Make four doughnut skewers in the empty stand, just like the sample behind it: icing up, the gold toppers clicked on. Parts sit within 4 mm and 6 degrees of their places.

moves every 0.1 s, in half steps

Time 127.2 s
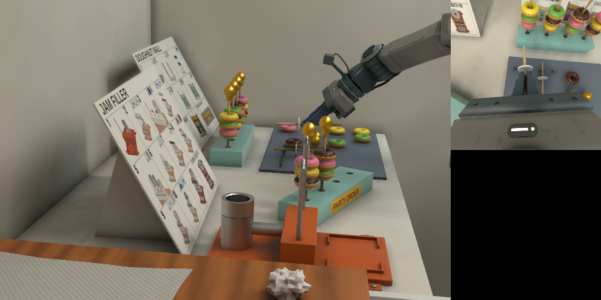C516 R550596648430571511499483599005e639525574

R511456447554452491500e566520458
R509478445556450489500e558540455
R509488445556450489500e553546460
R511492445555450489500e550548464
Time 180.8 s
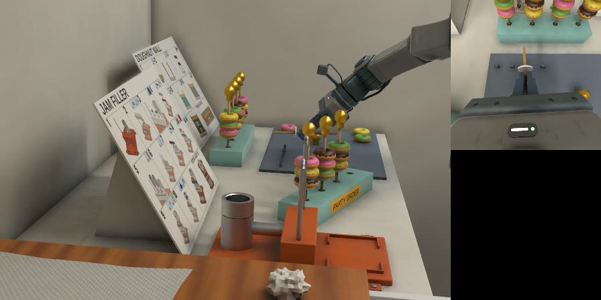C516 R549605662433573510505491599005e622532582

R476426470542456478500e539472484
R477436464546448477500e533488481
R482444461546446477500e530498478
R493454458546444481500e532504475
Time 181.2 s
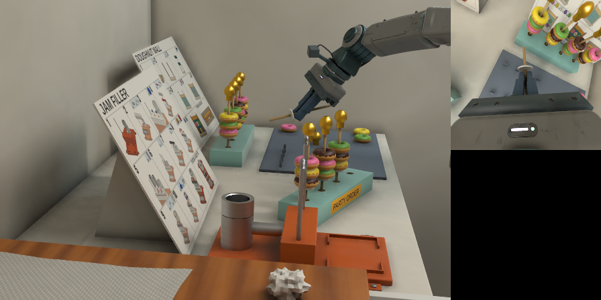C516 R545592654441580512466462586005e629528578

R503466454545444485500e537510470
R514476452545444487500e544516465
R520484449546444489500e551520462
R527492448546444491500e559524459
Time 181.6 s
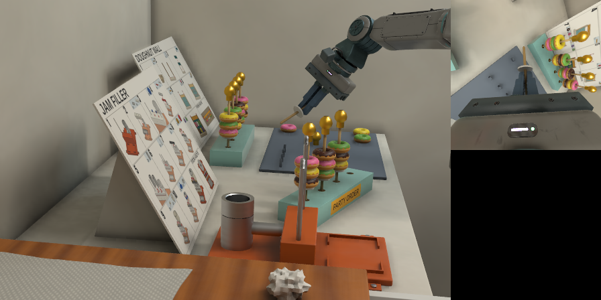C516 R547588645443581514436445554005e638531571

R533494447548444494500e566528458
R535496447548444494500e567530460
R533496447548444492500e569532462
R533498449548446492500e570534467
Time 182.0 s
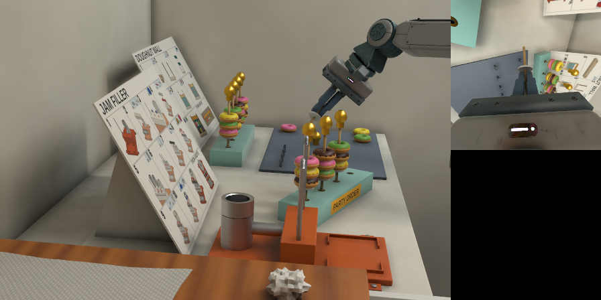C516 R555586633440578518421439497005e653537563

R533498447550446490500e572534471
R535496447550446490500e573538473
R533496447551448488500
R533498447551448488500
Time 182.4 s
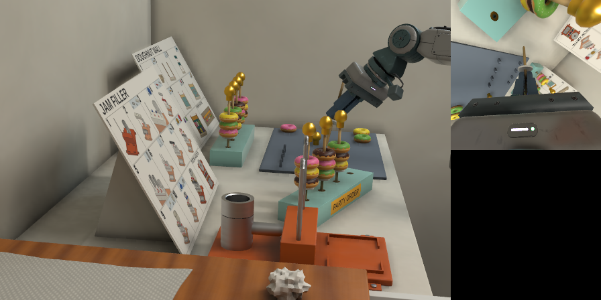C516 R562586622437575522428456447005e668545557

R533498447551448488500
R535498449551450488500e571538489
R532500451551454488500e566544492
R527512458543460487500e556538495
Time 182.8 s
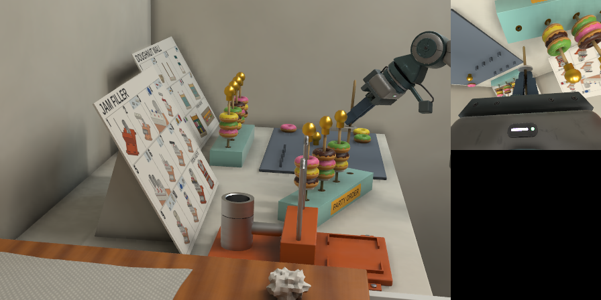C516 R569586611435571526451487414005e683552555

R520526467532470489500
R511532482519482493500
R505532493509492497500
R502522498
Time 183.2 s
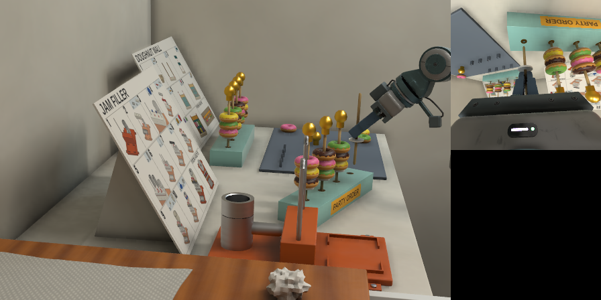C516 R572592607435571528461500408005e689558554

R500508500500500500500
hold
hold
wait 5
R502510498
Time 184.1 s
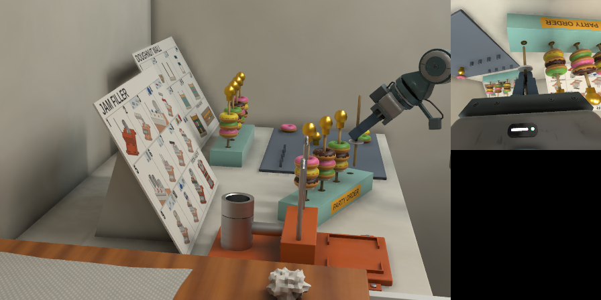C516 R572592607435571528461500408005e689558554

R504520499
R498520502
R489514504
R487510506500498500500
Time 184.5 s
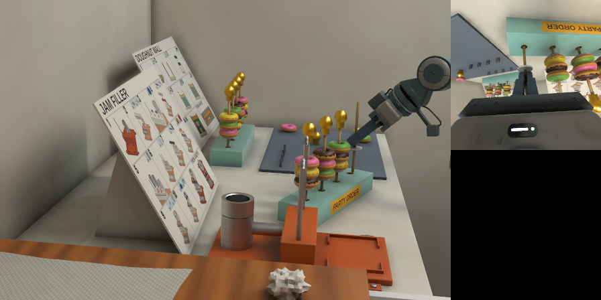C516 R571596608435571528461500408005e688560554

R489508504
R493504503
R498504502
R500508500
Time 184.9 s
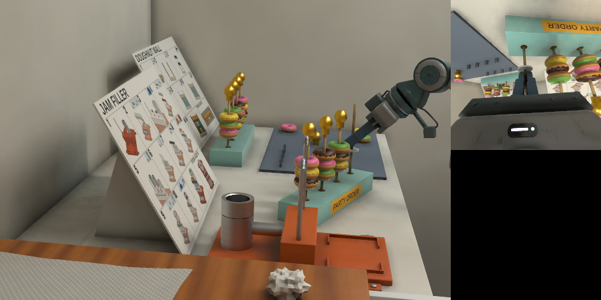C516 R570597608435571527462500408005e687560554

R502512500
R502510500e504512499
Re500508500
hold
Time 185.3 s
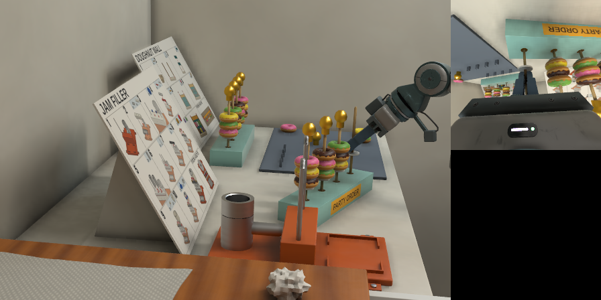C516 R570599608435571527462500408005e687562554

hold
R500510500498500500508
R500522502496500499500
R499526504494500499500
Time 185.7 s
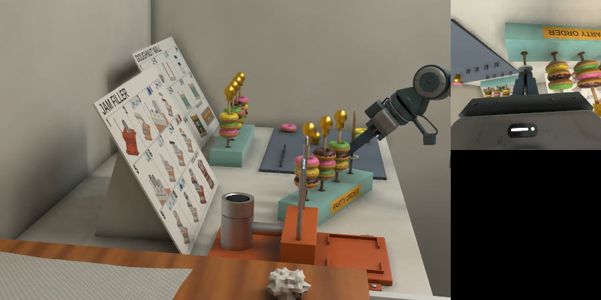C516 R570602608435571526462499408005e687562554

R499522504494500499500
R500512502496500499508
R500506500
hold
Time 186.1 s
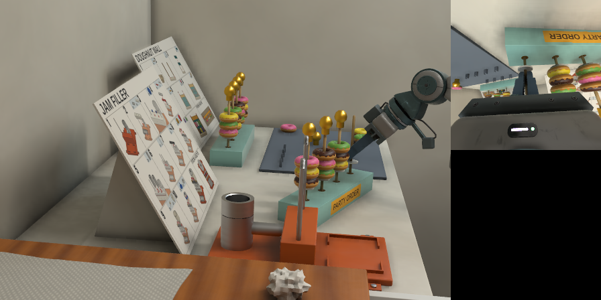C516 R570604609435572524462496408006e686562554

R500502500500500498523
hold
hold
hold
hold
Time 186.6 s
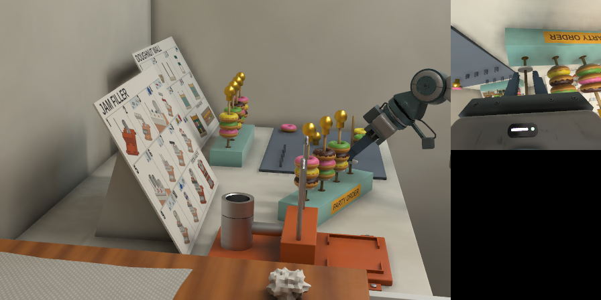C516 R570604609436573524462497408029e685562554

hold
R515494494
R530486491502502502500e542506503
R542466501497510506500e550496506
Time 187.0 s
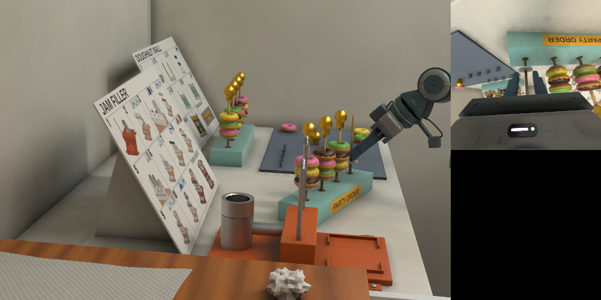C516 R574602607435572525461497408029e689562554

R544448519489520506500e541474507
R521434548474530508500e497448504
R494430572464540510500e449434502
R478432588460544512500e422428504
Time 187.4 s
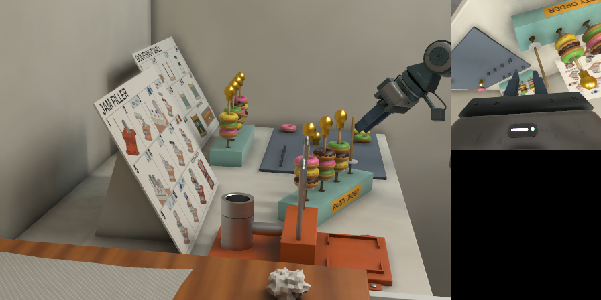C516 R576589618437573526441477423029e689553555

R475434591460546512534
R476446595457550513500
R474458601455552513500
R473476605453554513500e393438533
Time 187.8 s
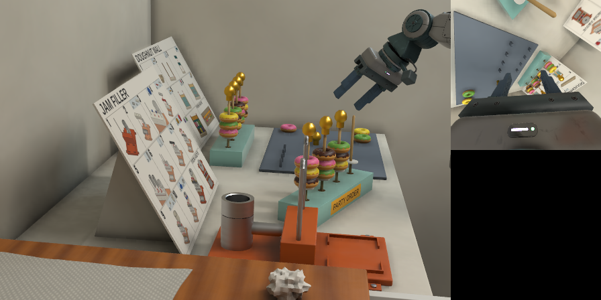C516 R571578638440576525422451460063e670537559

R473490607453556513500e388448541
R475506605455558513500e389456549
R475518605455558513500e389458557
R473526607455558513500e390462567
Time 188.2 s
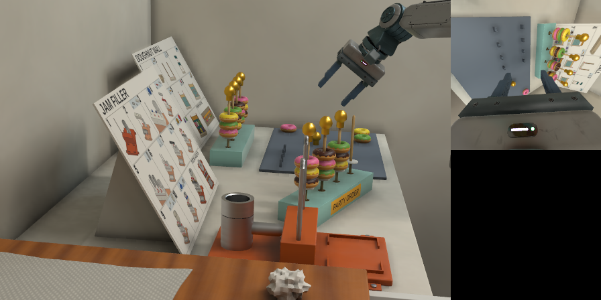C516 R566580660443579524421439512063e647527569

R473530607455558513500e391470576
R475530605457558513500e395478584
R475530605457558513500e403480588
R475530605458560511500e407486596
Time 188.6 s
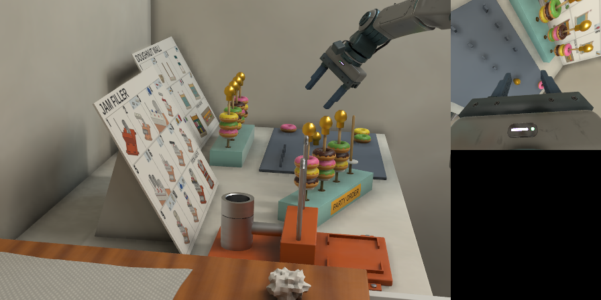C516 R561586680446581523439443555063e624521587

R475532605458560511500e415492598
R475532605460560512500e423498601
R475530605462562512500e429506602
R473528605462562510500e435512603
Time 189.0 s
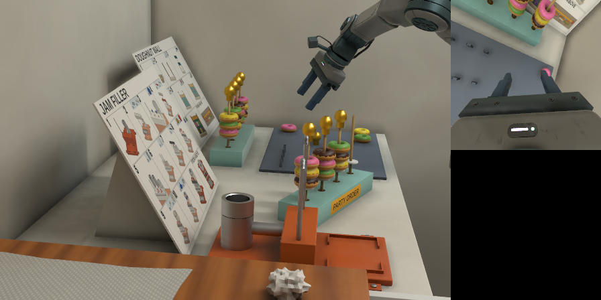C516 R554593705449584522481465592063e608520608

R473530605460562510500e443514604
R475534605462562510500e449522605
R478536602464562510500e455528600
R480544584470552509500e462534585
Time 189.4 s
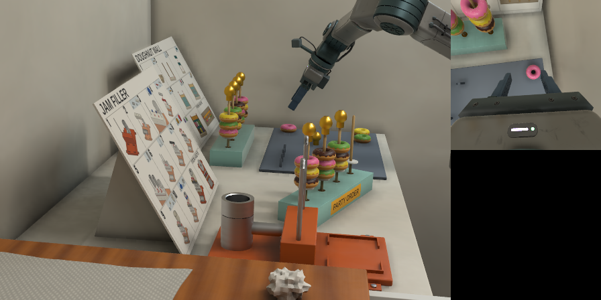C516 R549600726453586520526492596063e597525630

R484552562479538507500e469540566
R490550535487522504500
R496538514496510501500
R500520502
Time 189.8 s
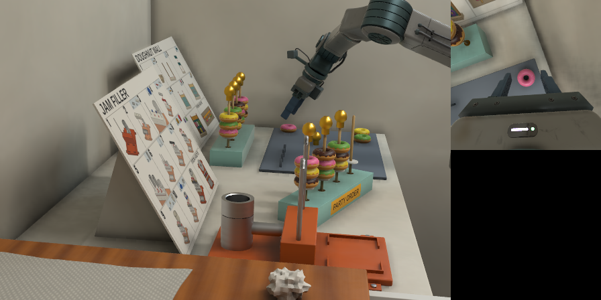C516 R547610733454587519539500592063e592531640

hold
hold
hold
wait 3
R500512498
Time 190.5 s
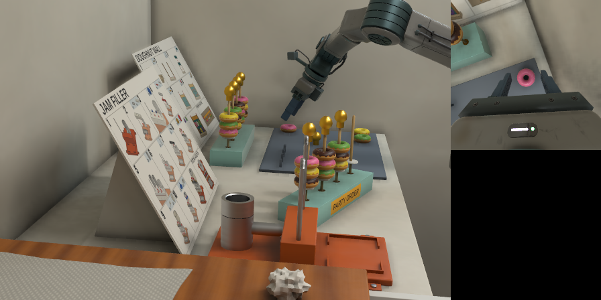C516 R547610732454587520539500592063e592532640

R500524498
R498534498
R498534500
R500530500e492522501
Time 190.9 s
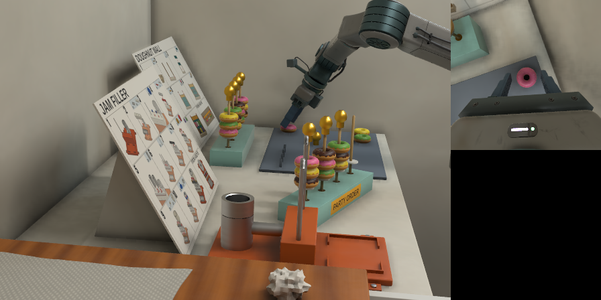C516 R547616732454587520539500592063e591534640

R500522500
R500514500
hold
hold
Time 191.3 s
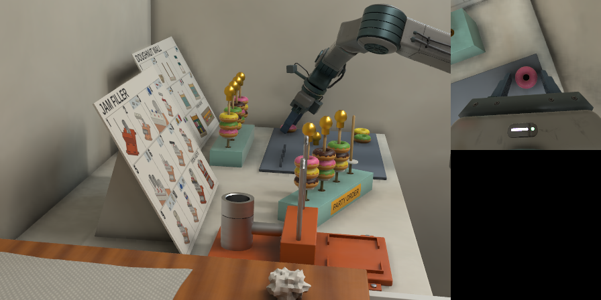C516 R547620732454587520539500592063e590537640

R500500500500500500477
hold
hold
hold
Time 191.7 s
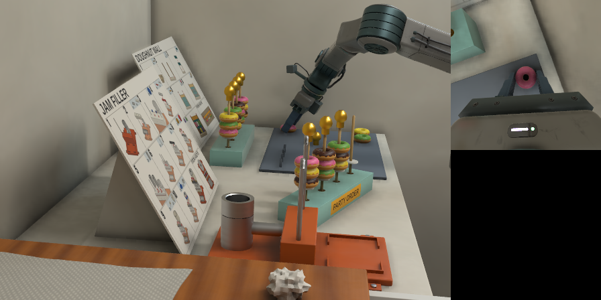C516 R547620732454587520539500592043e590537640

hold
hold
R500482498
R503462494
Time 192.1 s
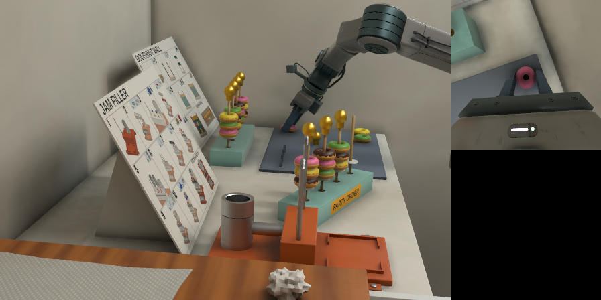C516 R547619732454587520539500592041e590536640

R508438477500496500500e518460475
R514426454500494500500e527450456
R520432424500490500500e537446435
R527448405500488500500e543448422
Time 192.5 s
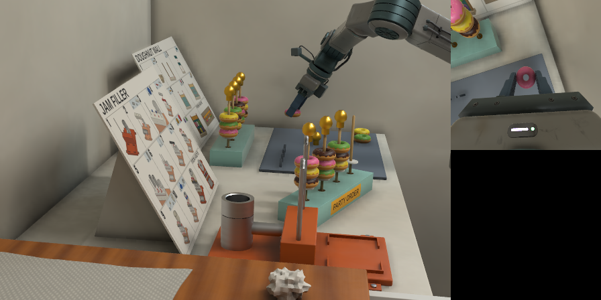C516 R550605723453586518535500594041e595526632

R529462395500486500500e550452417
R530466391498486500500e556454416
R532468390498486500500e564456417
R532466390500486500500e570458418
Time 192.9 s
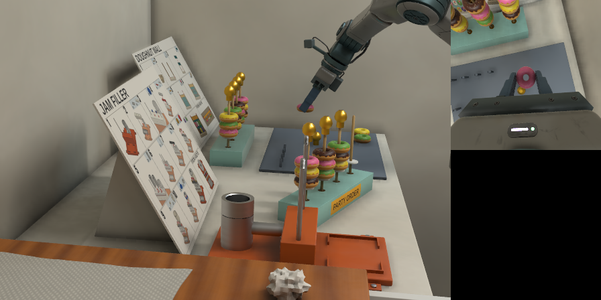C516 R555598704451586513527500596041e607517614

R532466392500486498500e576464419
R530466391500486498500e581468422
R532468392500486500500e589472425
R532466390500486500500e595476428
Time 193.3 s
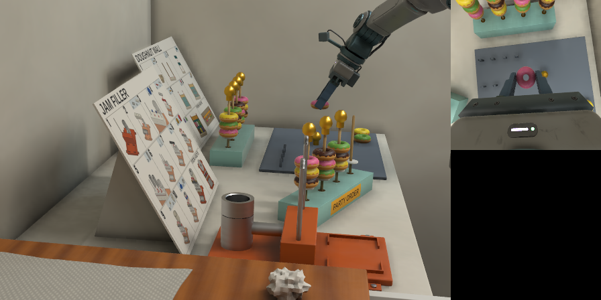C516 R562591681451587509517500599041e624510597

R532466390498486500500e598484433
R530466391498486500500e600492435
R532468392500486500500e603498440
R532468392500486500500e605504442
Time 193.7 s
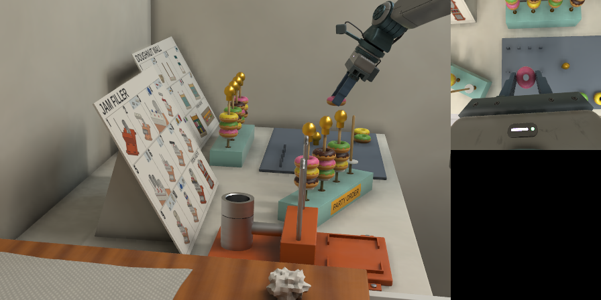C516 R570583655450586503506500600041e646507583

R530468389500486500500e606512448
R530470389498486500500e605518454
R532474388498486498500e602524460
R532480390500486498500e599530465
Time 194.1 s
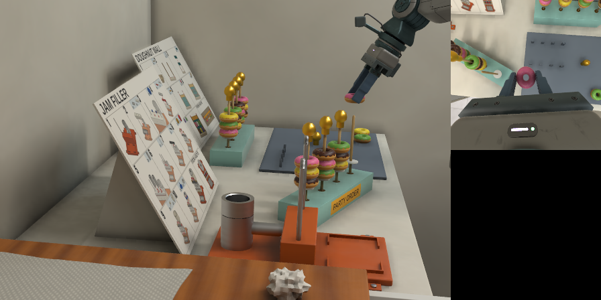C516 R577577632450587498496500600041e668511573

R529488393500488500500e592534470
R528496403500490500500e581532477
R522500427498492500500e559524485
R514502454
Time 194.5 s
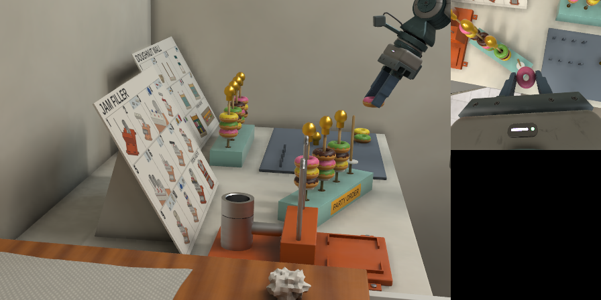C516 R582575612450587495489500599041e685518568

R505502479
R501502492500498500500
R500500500
hold
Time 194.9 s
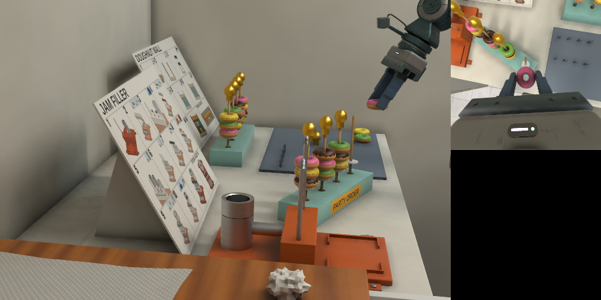C516 R583576609451587494487500599041e687519567

hold
hold
hold
R486500500
R468500499
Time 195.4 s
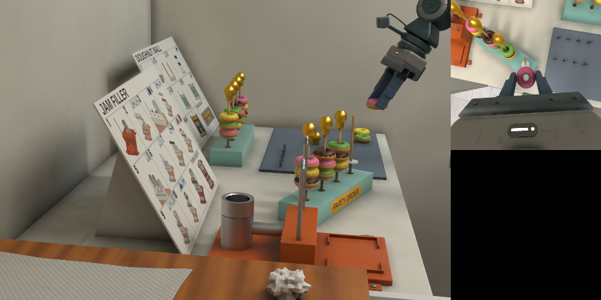C516 R582576610451587494487500599041e686519567

R452502496
R448502498
R456506497
R470514497
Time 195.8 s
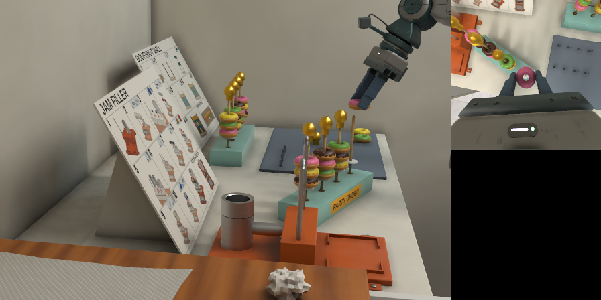C516 R573576609451587494487500599041e677518568

R484524497
R494536497
R500552498498500500500e487518490
R502564498496500499500e484522487
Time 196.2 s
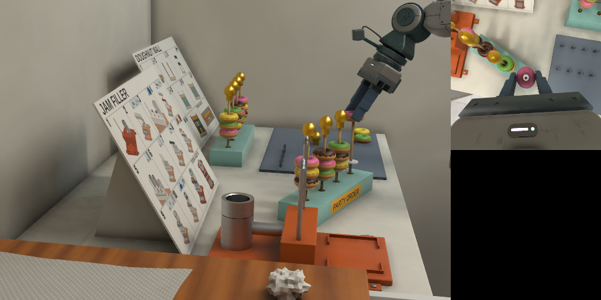C516 R570582608451587493487500599041e673520567

R500570498494500499500e480522489
R500570498494500499500
R502564498
R502554498496500499500
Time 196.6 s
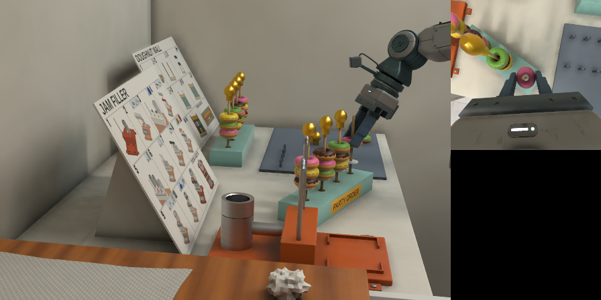C516 R571598608451587490487504599041e669524565

R500540500
R500526500e489518492
R500514500
R500506500500500500515
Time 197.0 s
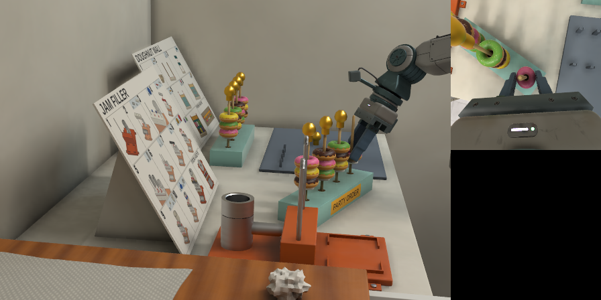C516 R571604607451587489488505599041e666528563

hold
hold
hold
hold
hold
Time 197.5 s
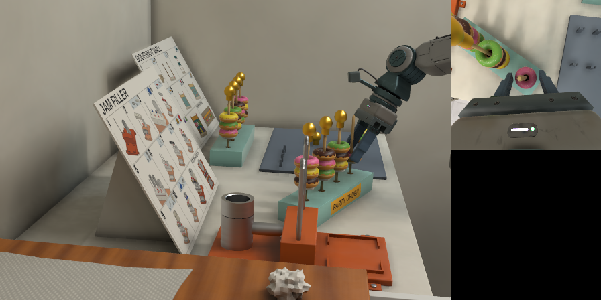C516 R571605607451587489488505599056e666528563

R512488502502500500500
R523472508504500501500
R535452522508500501500
R538444543508498501500
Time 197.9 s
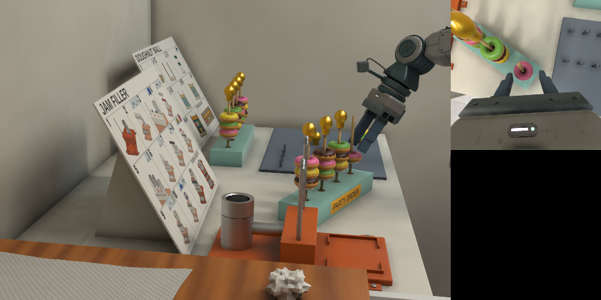C516 R575599610451587492488502599056e672524564

R525452571506496501500e495464519
R507466596502496500500e447462528
R493476608500496500500e419458540
R492480610500494500506e411454550
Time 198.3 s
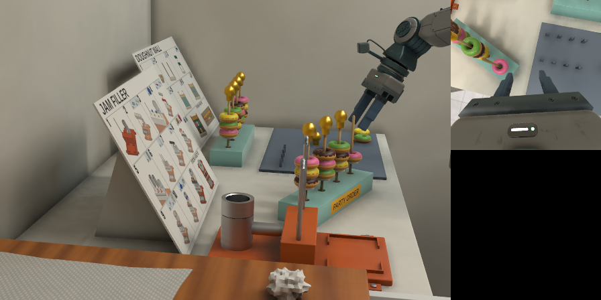C516 R577591630450586492484500599058e664516570

R498484611500494500500e410456558
R502488612500494498500e411458563
R508496611500494498500
R517502610502494500500
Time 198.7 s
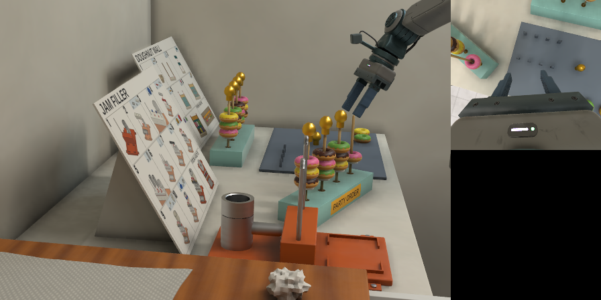C516 R578589653451587489479500598062e645507584

R523510609502496500500e422470583
R528514606500496500500e421476589
R532520604500496500500e424482597
R536524603500494498500e429486604
